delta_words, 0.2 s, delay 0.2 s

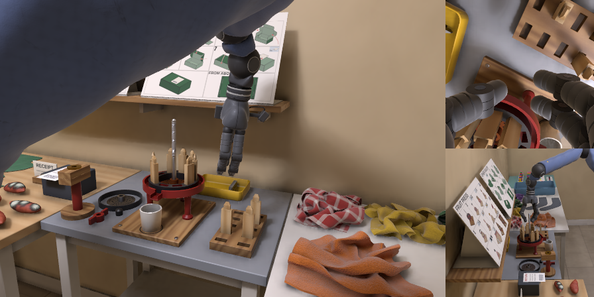R 17 226 749, -12 98 14, 6 15 -99, 26, tips 0 -25 176, 15 24 178, -15 23 178. Base. Camera 395, 1 24 97, 100 -3 0

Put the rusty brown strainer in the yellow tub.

R left 46 up 27 away 19 ccw 9 tipright 16 open 1t500500500i500500500m500501500 B500500500
